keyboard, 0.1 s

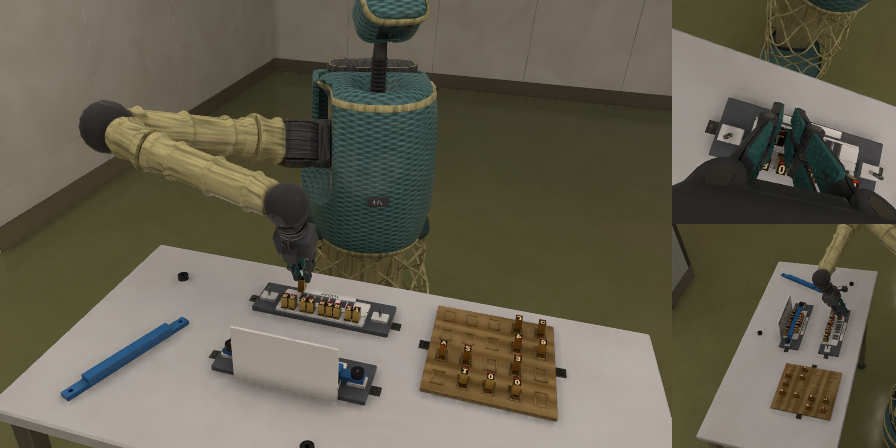R -56 738 1110, 12 91 40, 97 -1 -26, 13. Base. Camera 1703, 1 49 87, 100 -2 0

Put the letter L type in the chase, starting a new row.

> f4 x13
